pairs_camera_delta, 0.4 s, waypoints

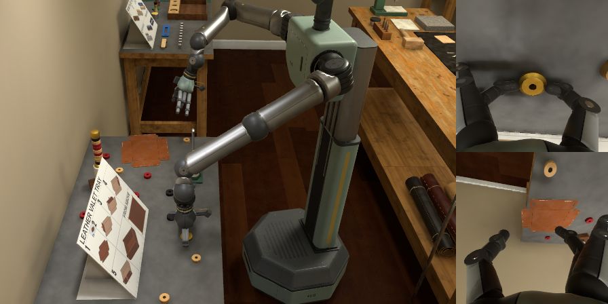R -241 -224 2183, -43 80 42, 30 57 -76, 79, tips 0 -49 145, 23 102 130, 0 47 147, -23 103 129. L -158 320 1752, -3 80 60, 6 60 -80, 37, tips 0 29 128, 23 -99 132, 0 -26 129, -23 -100 132. Base. Camera 1291, 4 -81 -59

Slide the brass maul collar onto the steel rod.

R: position x=+0 y=+0 z=+0 rotation rx=+0.1 ry=+0.0 rz=+0.0 grip=+1 thumb thumb_x=+0 thumb_y=+0 thumb_z=+0 index index_x=+0 index_y=-1 index_z=+1 middle middle_x=+0 middle_y=+0 middle_z=+0 ring ring_x=+0 ring_y=-1 ring_z=+0 | L: position x=+5 y=-37 z=-15 rotation rx=+0.2 ry=+1.5 rz=+0.9 grip=-16 thumb thumb_x=+0 thumb_y=-11 thumb_z=-3 index index_x=+0 index_y=+10 index_z=+7 middle middle_x=+0 middle_y=+15 middle_z=-6 ring ring_x=+0 ring_y=+11 ring_z=+8 | base forward=+0 left=+0 turn_left=+0.0
